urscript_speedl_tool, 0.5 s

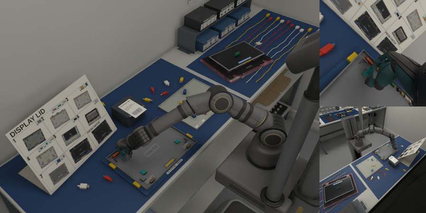R -151 1135 916, 1 100 0, -74 1 67, 7, tips 14 25 91, 16 51 92, 6 38 52. Base. Camera 1169, 0 68 73, 100 0 0

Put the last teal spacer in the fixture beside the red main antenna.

speedl(in_tool([-0.002, 0.000, 0.003, -0.01, 0.01, 0.00]), a=5)
rq_move(255)
set_thumb([0.003, -0.001, 0.000])
set_index([0.000, 0.000, 0.000])
set_middle([0.000, 0.000, 0.000])
set_base([0.000, 0.000, 0.000])
